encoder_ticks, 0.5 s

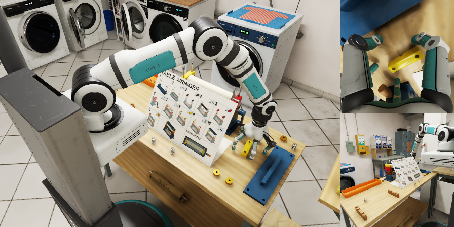R joints 34 65 78 0 37 -134, 570 -340 24, 0 0 -100, -17 98 0, 132, tips 0 -62 146, 59 -19 147, 47 65 147, -47 64 147, -59 -19 147. Torso joints 817. Base. Camera -219 -546 879, 56 50 -67, 66 -75 -1
2432,2790,2934,2047,2468,528,132,0,-62,146,59,-19,147,47,65,147,-47,64,147,-59,-19,147,817,0,0,2048

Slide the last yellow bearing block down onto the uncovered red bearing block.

2433,2716,2975,2047,2500,705,126,0,-63,146,59,-19,147,44,61,147,-44,60,147,-59,-19,147,817,0,0,2048
